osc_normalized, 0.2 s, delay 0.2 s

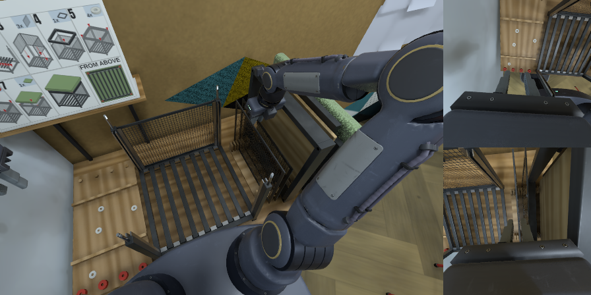R 449 -332 354, 28 -1 -96, 0 -100 1, 16. L 394 334 462, 0 0 -100, 0 -100 0, 30. Base. Camera 39 -28 881, 53 -22 -82, -38 -92 0

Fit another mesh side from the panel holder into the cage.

[0.001, 0.000, -0.007, 0.000, 0.000, 0.000, 0.71, 0.000, 0.000, 0.000, 0.000, 0.000, 0.000, 0.45, 0.000, 0.000, 0.000]
